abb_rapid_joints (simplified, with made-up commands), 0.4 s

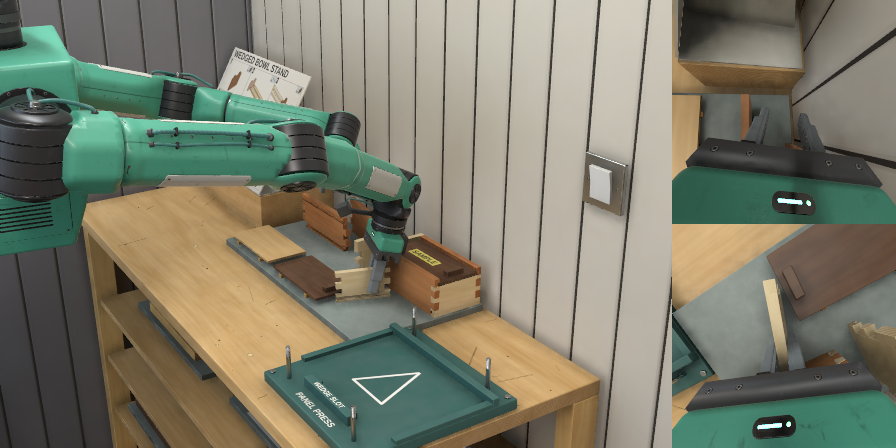R joints 80 -7 -123 36 -57 73 -135, 680 25 43, -25 4 -97, 15 99 0, 11. L joints 67 33 -79 65 -143 95 123, 741 409 119, 11 62 -78, 99 -3 12, 43. Torso joints 772. Base. Camera 46 -1525 861, 31 87 -38, 94 -35 -2
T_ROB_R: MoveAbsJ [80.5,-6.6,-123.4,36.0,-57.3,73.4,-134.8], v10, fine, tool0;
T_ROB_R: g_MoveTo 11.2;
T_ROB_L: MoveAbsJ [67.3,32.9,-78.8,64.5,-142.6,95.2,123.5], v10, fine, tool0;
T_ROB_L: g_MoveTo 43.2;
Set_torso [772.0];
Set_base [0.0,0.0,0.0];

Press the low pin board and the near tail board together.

T_ROB_R: MoveAbsJ [84.8,-2.6,-122.6,44.6,-57.1,72.5,-129.9], v100, fine, tool0;
T_ROB_R: g_MoveTo 0.5;
T_ROB_L: MoveAbsJ [68.5,30.2,-78.5,64.0,-142.4,97.7,124.5], v80, fine, tool0;
Set_base [0.1,-0.1,0.0];
